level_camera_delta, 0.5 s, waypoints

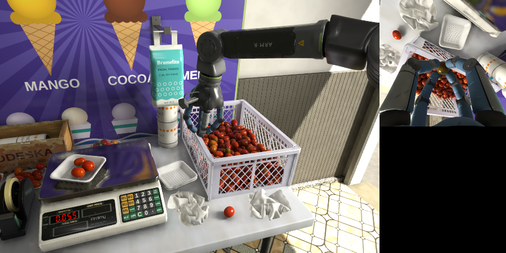R 40 364 664, -10 99 9, -2 -9 100, 21, tips 0 -19 146, 19 0 146, 0 19 146, -19 0 147. Camera 581, 1 47 88, 100 -1 0

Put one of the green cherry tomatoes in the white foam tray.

R298482434511485514485t500502499i496500498m499496498r505500498
